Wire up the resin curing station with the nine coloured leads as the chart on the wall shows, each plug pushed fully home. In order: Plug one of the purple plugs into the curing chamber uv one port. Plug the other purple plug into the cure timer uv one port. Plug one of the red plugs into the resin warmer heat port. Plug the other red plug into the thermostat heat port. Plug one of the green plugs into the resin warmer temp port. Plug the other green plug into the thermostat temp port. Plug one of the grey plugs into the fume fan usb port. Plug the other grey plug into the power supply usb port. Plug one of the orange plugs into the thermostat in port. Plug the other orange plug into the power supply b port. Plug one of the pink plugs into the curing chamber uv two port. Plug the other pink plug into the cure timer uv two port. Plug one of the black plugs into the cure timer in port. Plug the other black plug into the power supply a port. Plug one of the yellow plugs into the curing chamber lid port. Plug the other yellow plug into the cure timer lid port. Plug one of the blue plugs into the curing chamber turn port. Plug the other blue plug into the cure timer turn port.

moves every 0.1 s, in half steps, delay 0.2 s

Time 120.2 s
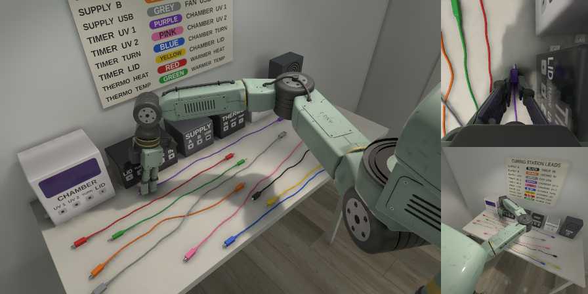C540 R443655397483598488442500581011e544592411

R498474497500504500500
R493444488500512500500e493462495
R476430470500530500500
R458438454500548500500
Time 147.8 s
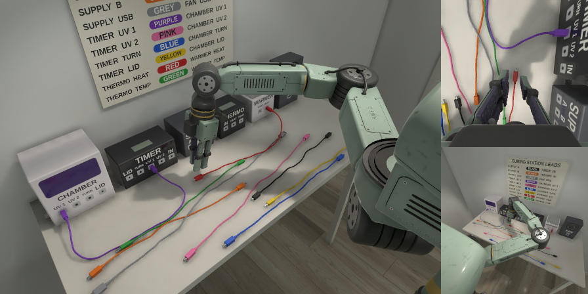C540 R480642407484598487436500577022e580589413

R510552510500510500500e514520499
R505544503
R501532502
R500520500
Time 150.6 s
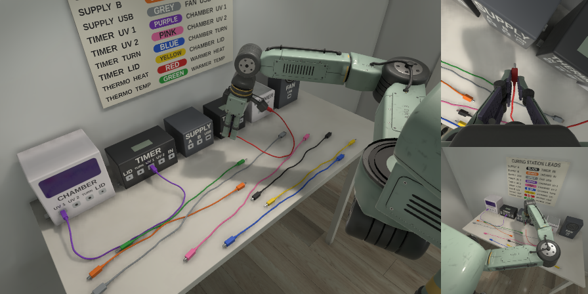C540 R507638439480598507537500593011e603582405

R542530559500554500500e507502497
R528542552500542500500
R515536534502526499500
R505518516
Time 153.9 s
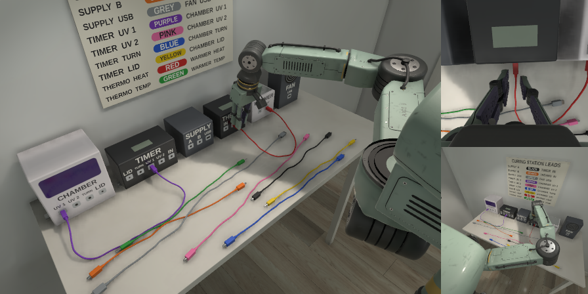C540 R514641457487598517580500560022e602580405

R502492458497558500500e491468495
R502496460497556500500e489474496
R500498459500558500500e488474497
R499500460500558500500e487482500
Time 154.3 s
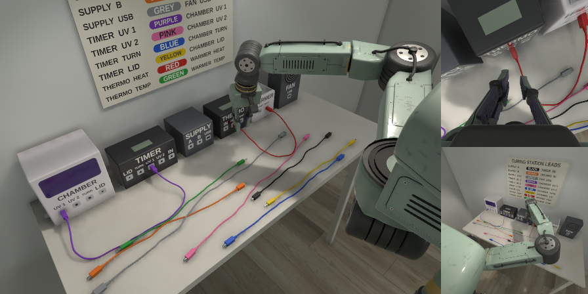C540 R515637447496598520598500520022e602573403

R499502460500558500500e486508508
R501504463497556500500e483514511
R500506464498558501500
R500506464500556500500
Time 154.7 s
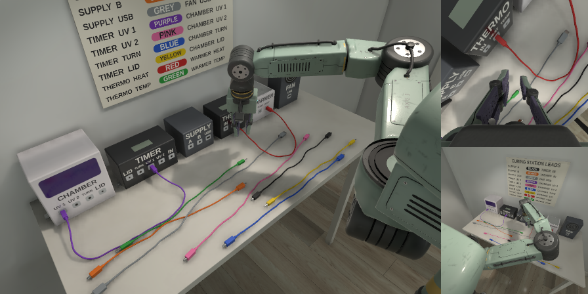C540 R515637439505598521598500478022e600570403

R498510463500558500500
R500514464499556498500e480490503
R498516466499548498500e480490503
R498514468500538500500
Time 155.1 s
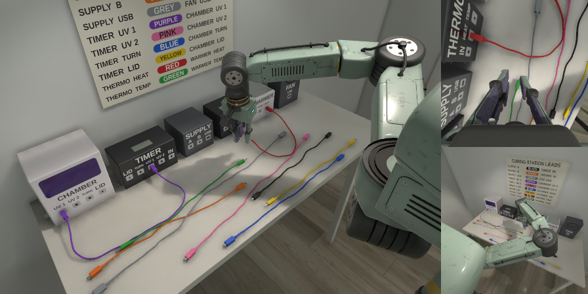C540 R515639431512598517580500439022e596570405

R499510480500522500500
hold
hold
hold
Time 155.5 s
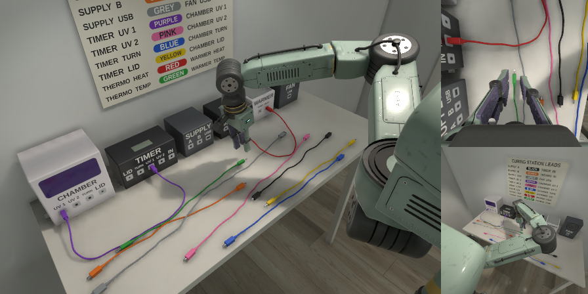C540 R515641425516598513563500423022e593569405

R484524490
R474548480
R476556483
R488550492e488520510
R495538497
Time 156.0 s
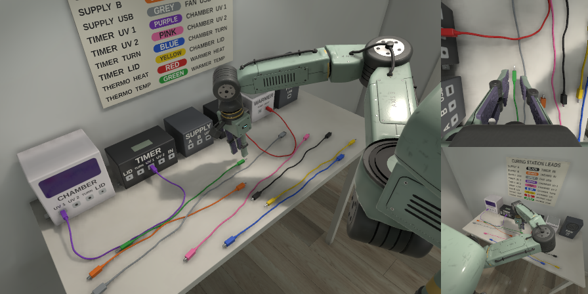C540 R512646423517598513564500423022e590571407

R499526498
R500514500
hold
hold
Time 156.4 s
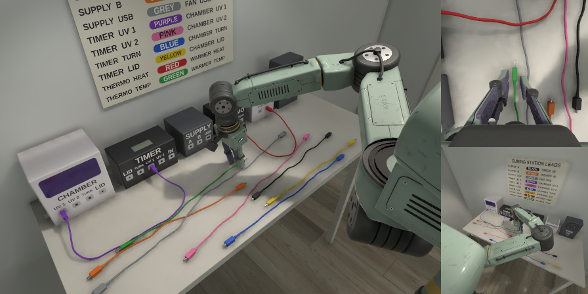C540 R510655422517598513564500423022e588575409

R500504500500500500478
hold
hold
hold
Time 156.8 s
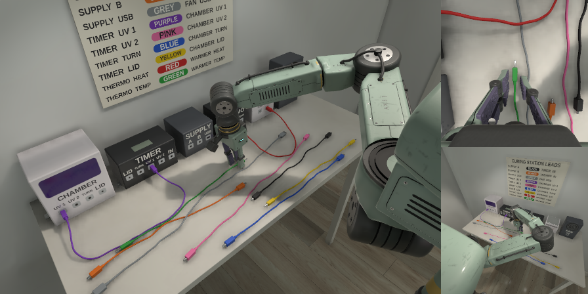C540 R510655422516598514564501423022e589575409

hold
hold
hold
hold
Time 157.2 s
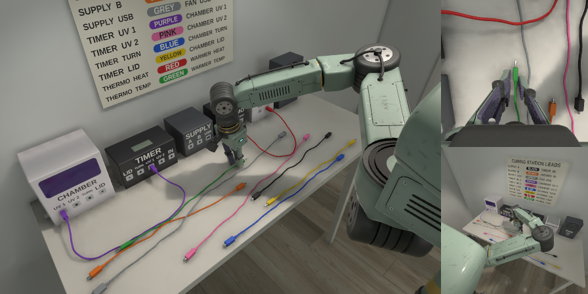C540 R510655422516598514564501423011e589575409

hold
hold
R504484502497498500500
R507454509497494500500
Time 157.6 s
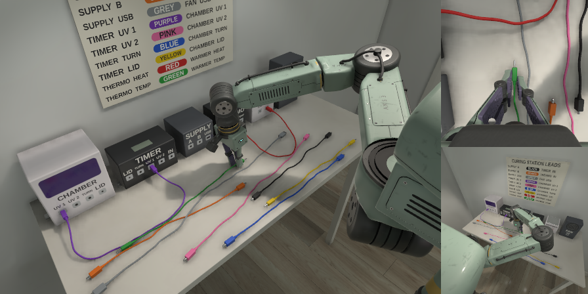C540 R510655422516598514564501423009e588575409

R517432527500478500500e527468483
R532432549500456500500e544470478
R542448566500442500500e555486476
R547466572500438500500e557502478
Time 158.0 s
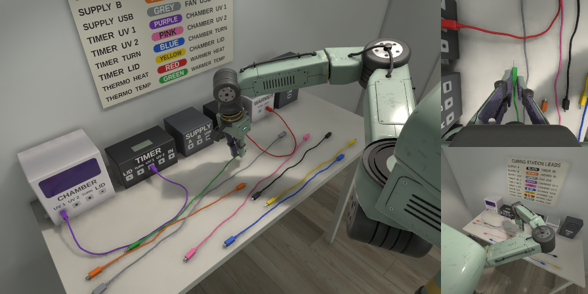C540 R513645426514598515573500431009e591572407

R547480575502436499500e553512480
R547486572502436499500e550518483
R546492571502436499500e546520484
R547496572501436502500e544528485
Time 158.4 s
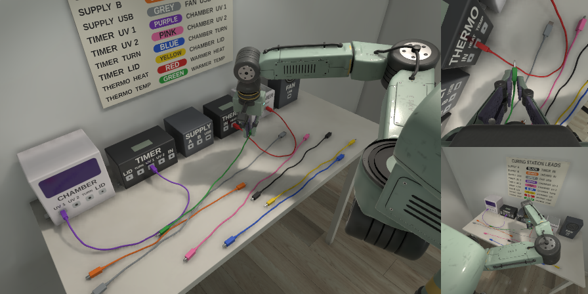C540 R522638441506598519596500470009e603571402

R546502571501436502500e537532488
R549506571500436500500e531534491
R547512572502436499500e523536494
R549520574502436499500e514536499
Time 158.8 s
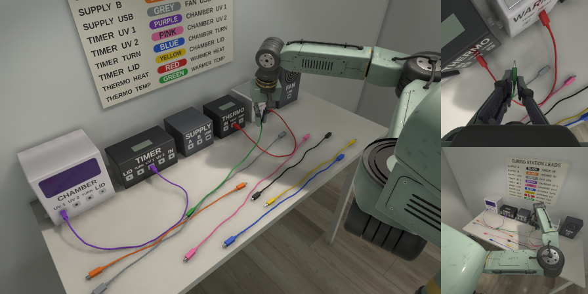C540 R532638457496598520599501517009e612577399

R538530567503442500500e504536505
R526540558503454500500
R514538543502470499500
R505520519502486499500
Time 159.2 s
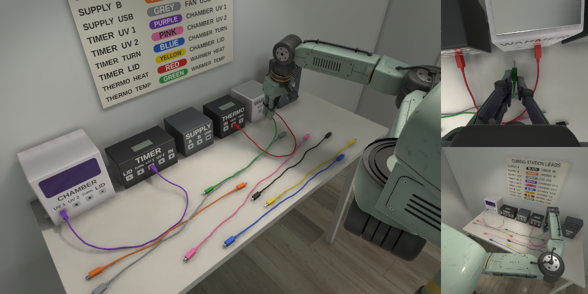C540 R542643472487598516582501557009e615585399

hold
R499498498
hold
hold
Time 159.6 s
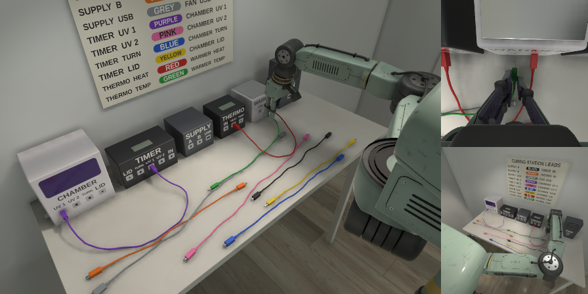C540 R543647476486598516576500565009e614589401

R493500508
R487500516
R482502517
R486500514
R488500514501500502500
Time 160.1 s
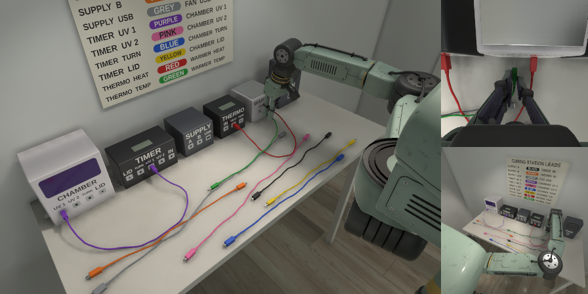C540 R541647477486598516576500565009e612590402

R485502517
R485502517504500502500
R484502518
hold
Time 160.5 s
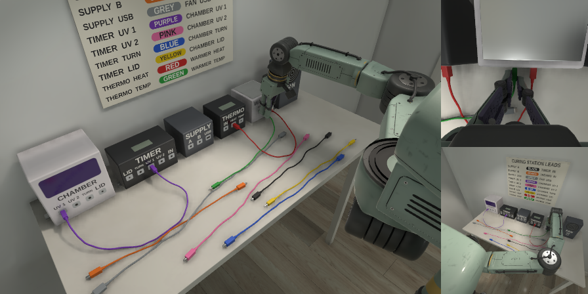C540 R539647480486598515576501565009e609590404

hold
R495502504502500503500
R500500497501500502500e506494498
R502500496e507494497
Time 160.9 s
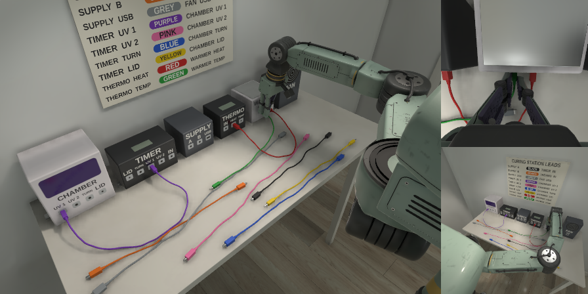C540 R538647481487598515576500565009e607590405

Re505494496
hold
hold
hold
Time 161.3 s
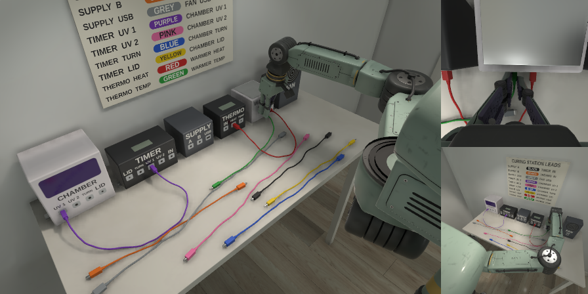C540 R539647481486598516576500565009e608589404

R500500497
R500500497500500500511
hold
hold
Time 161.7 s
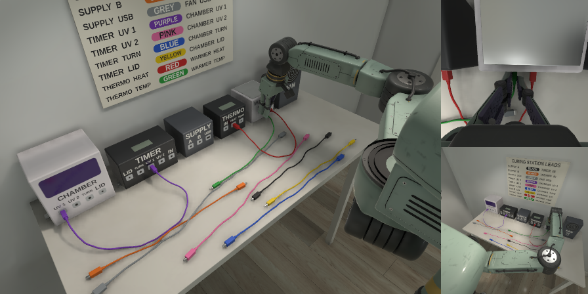C540 R539647481486598516576500565009e608589404

hold
R500496500
R502480499
R501464492500496500500
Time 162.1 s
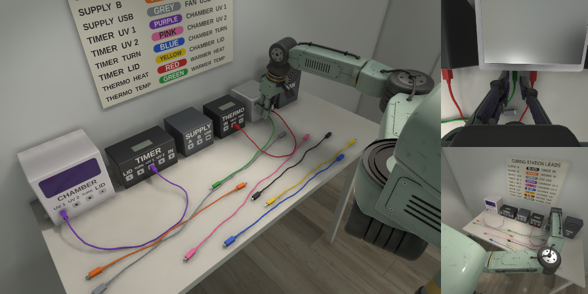C540 R539647480486598516576500565020e608589404

R488460463500482500500
R472466430499466498500
R459478410499454498500e523488484
R450488402500446500500e515492490
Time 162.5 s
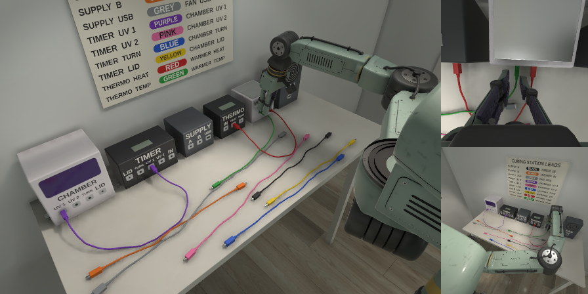C540 R538641477485598515573500569020e610587403

R444492398498442501500e509500495
R440496397498440501500e503508500
R442500398497440500500e494508505
R443502400497440500500e489512509
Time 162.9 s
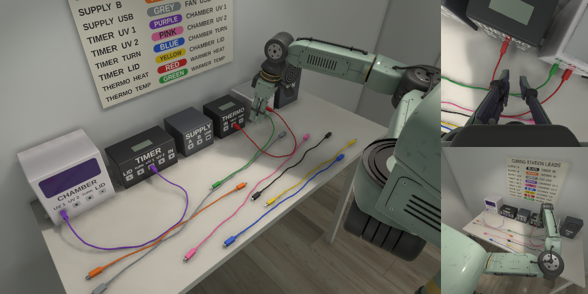C540 R528637456481598509542499591020e614585400

R440504399498438501500e480512513
R439504398498438501500e473512517
R441506401500440500500e467510519
R441510404500440500500e459512522
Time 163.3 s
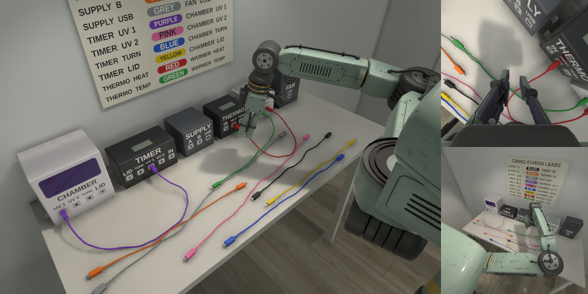C540 R515637435479598500499500600020e612587402

R439514401497440500500e449512526
R440516402497444500500e442512526
R447514417500458500500e446512522
R458512434500472500500e453508517
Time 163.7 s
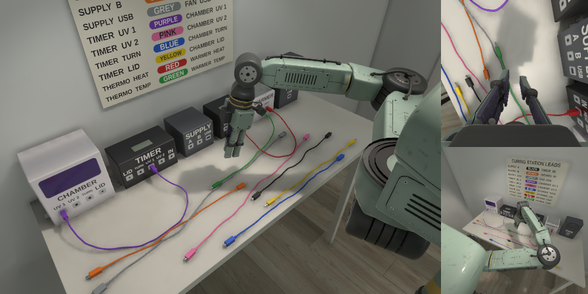C540 R503639414481598491456500590020e603589406

R474508462498486501500e469504509
R490502488498496501500
hold
hold
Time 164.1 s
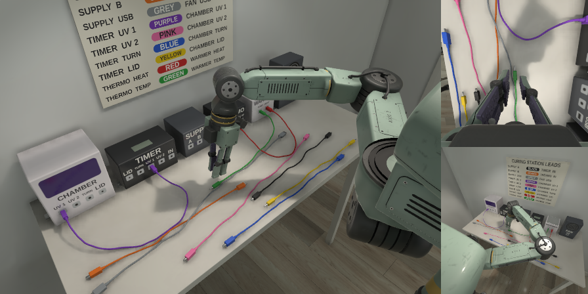C540 R494642399484598487436500577020e593591410

R510530512500496500500
R519560521500494500500
R517564518
R506544508e508518501
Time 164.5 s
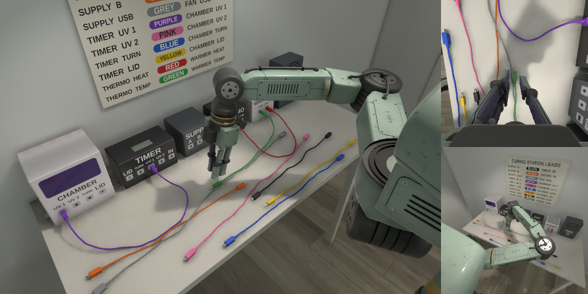C540 R494643400484598487435500576020e594592410

R495522509
R485508517
R482500522
R484500518
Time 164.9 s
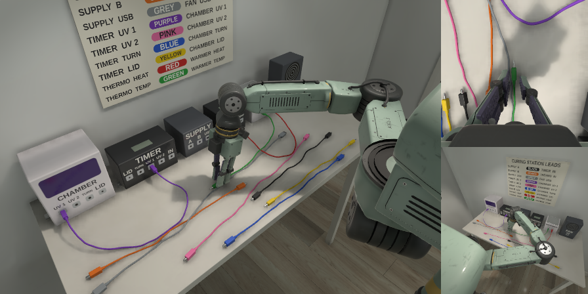C540 R496654403484598486434500575020e596597410

R495500507
R505502493
R507508492
R503512495
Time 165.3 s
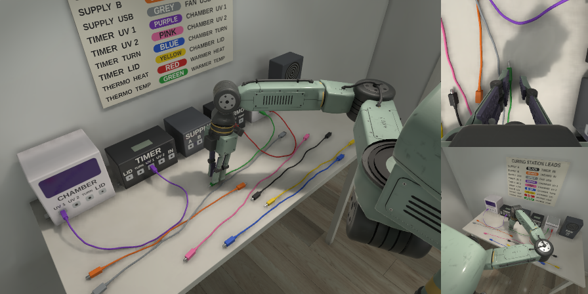C540 R493654406485598486434500575020e593598411

hold
R498510501
R498510501500500500500
hold
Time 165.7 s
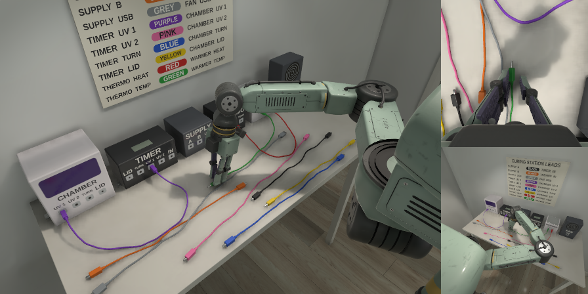C540 R494654405484598486434500575020e594598410

R498510501500500500480
hold
hold
hold
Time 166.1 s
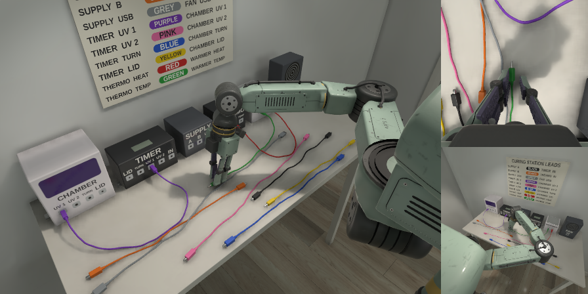C540 R494654405485598486434501575020e594598410

hold
hold
hold
hold
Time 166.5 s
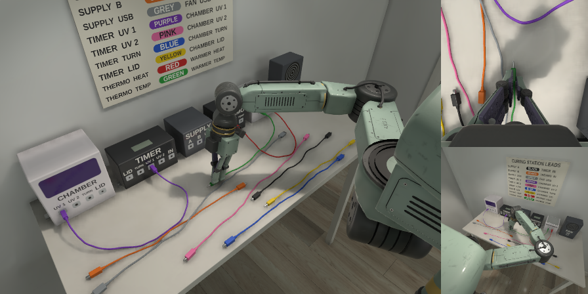C540 R494654405485598486434501575004e594599410

hold
hold
R500482497500500500514
R499454493e497470500
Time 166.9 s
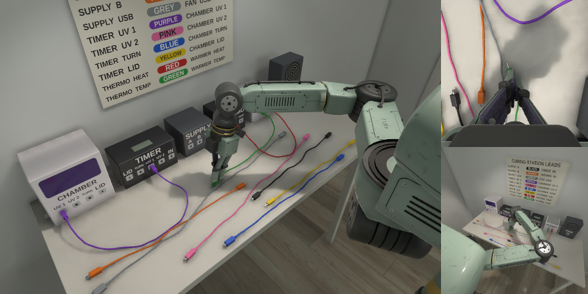C540 R494654405484598486434500575000e594599410

R490426488e491454502
R478418482e478452505
R467436475
R465468472
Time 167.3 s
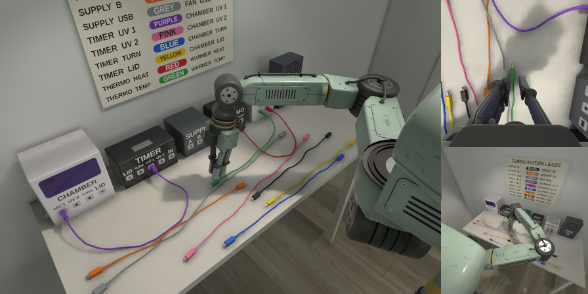C540 R493646404484598486434500575020e593593410

R475488482
R489496493
hold
hold
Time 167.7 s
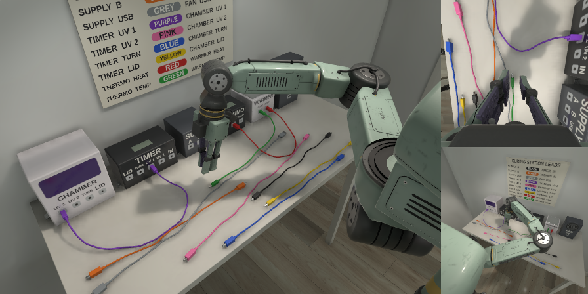C540 R487636399484598486434500575020e586588412

R517526512500496500500
R533552522500494500500
R541566526500494500500e539536492
R536564523500494500500e537530491
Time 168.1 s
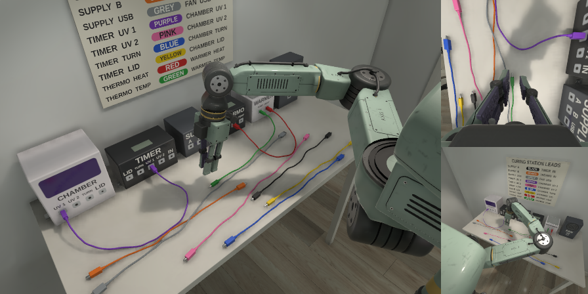C540 R489640401485598486433500574020e587589412

R523552513
R508540507
R496522508
R489508512
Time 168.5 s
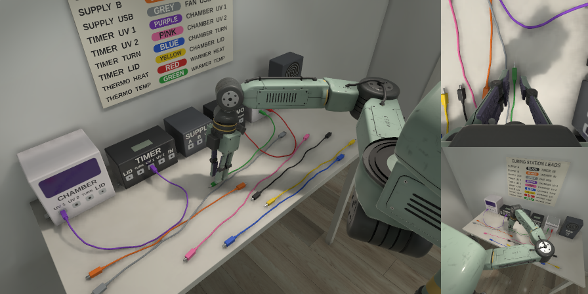C540 R495652404485598485430500572020e594596410

R486500514
R487500513
R497500502
R507502492
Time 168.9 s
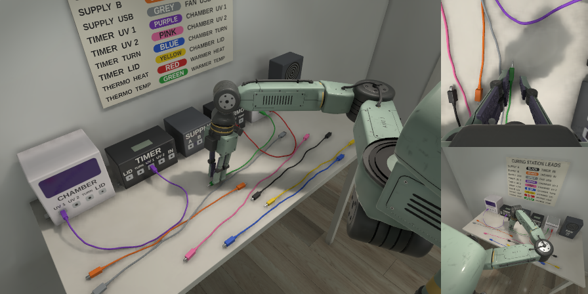C540 R493654407485598485430500572020e593598411

R508506491
R503512498
hold
hold
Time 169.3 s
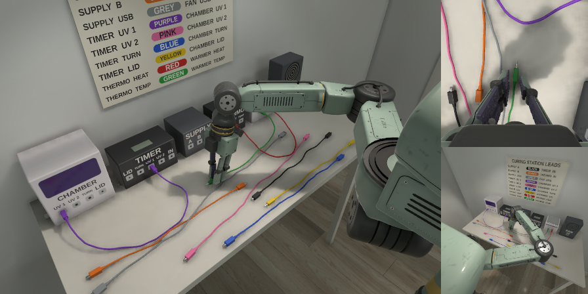C540 R494655406485598485430500572020e593599411

R500506500500500500480
hold
hold
hold
hold
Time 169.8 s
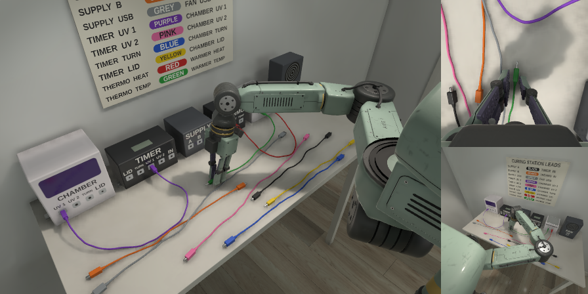C540 R494655406485598485431501572017e593599411

hold
hold
hold
R500498503
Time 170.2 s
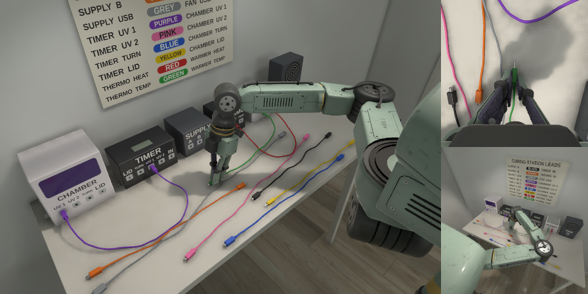C540 R494655406485598485431501572009e593599411

R502470509501504502500
R509438518500514500500
R524430540500534500500e530452489
R537440562500554500500e540452483
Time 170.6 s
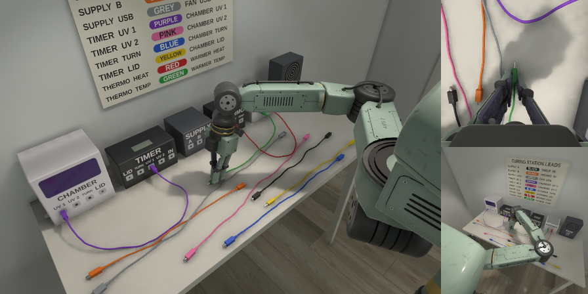C540 R494653407485598486431500573009e593598410

R543458573500564500500e548468480
R543474573500566500500e539478482
R544484575500566500500e536480481
R546488573500564500500e530484483
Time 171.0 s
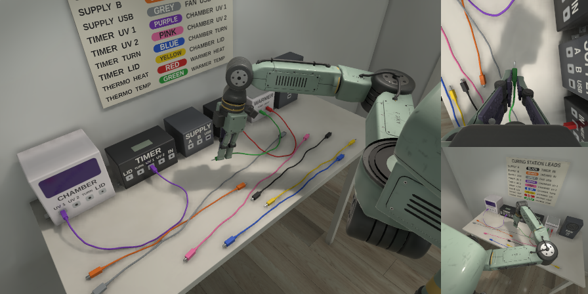C540 R501640418481598492460500592009e601590407

R546494573500566500500e530486483
R543498573500564500500e524486486
R543504573502566499500e517486489
R545510572502566499500e515492490
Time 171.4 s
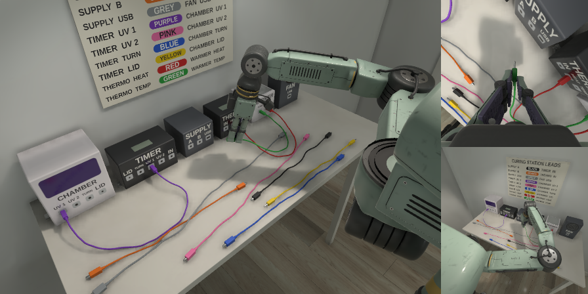C540 R510638434479598501507501600009e608587404

R545514572500566500500e506492495
R542522572500562500500e503496498
R531534567502552499500
R517542553502538499500
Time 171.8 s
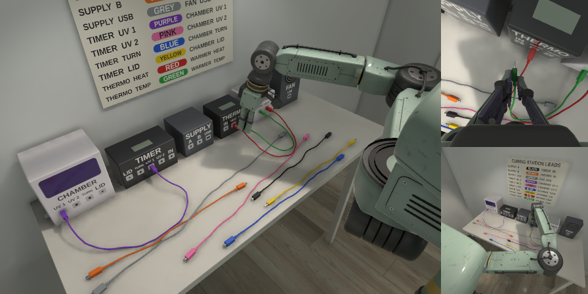C540 R519640449482598510553501585009e611585402

R507530531502522499500
R502512509
hold
hold
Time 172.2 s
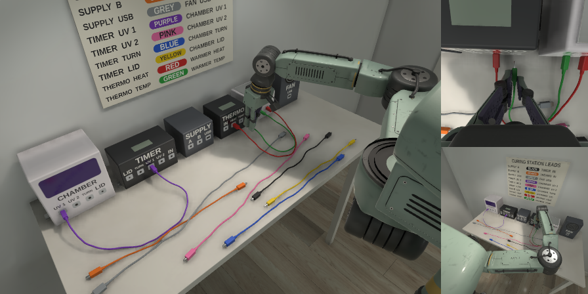C540 R524647461487598515576500565009e609587403

hold
R492498506
R486498514501500502500
R484500515
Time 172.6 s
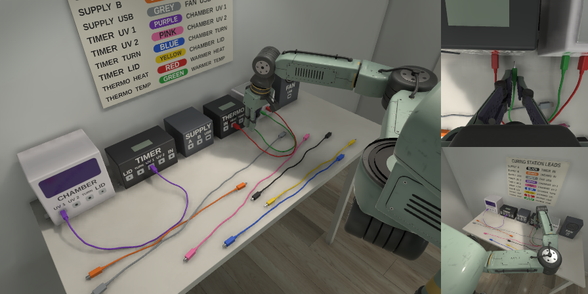C540 R524647461487598516576500565009e609587403

R487500516
R488500514501500502500
R487500516
R485500517
